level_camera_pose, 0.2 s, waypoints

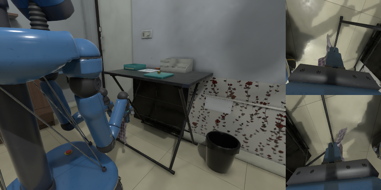R -118 509 929, 7 96 27, -62 25 -74, 2. L -277 530 1060, 17 97 17, 61 -24 75, 2. Base. Camera 922, 0 31 95, 100 0 0
R470627482507596527438525426002 L431633515517597517561476575002 B500500500

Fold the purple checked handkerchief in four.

R470618482507596527438525426000 L431623515516597516561477576003
